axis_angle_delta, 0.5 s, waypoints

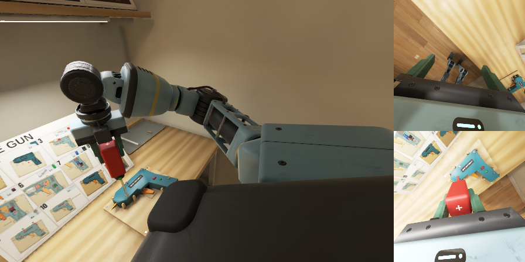R 489 -329 233, 5 -4 -100, -61 -79 0, 42. L 456 252 330, 0 0 -100, 41 -91 0, 110. Base. Head -70 34. Camera 146 -83 543, 28 -78 -55, -94 -34 0

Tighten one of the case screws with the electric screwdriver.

right position: 0.0 -0.1 -1.1; rotation: -0.06 -0.15 -0.99 0.5; gripper: 3.2
left position: 0.0 0.0 0.0
base: 0.0 0.0 0.0
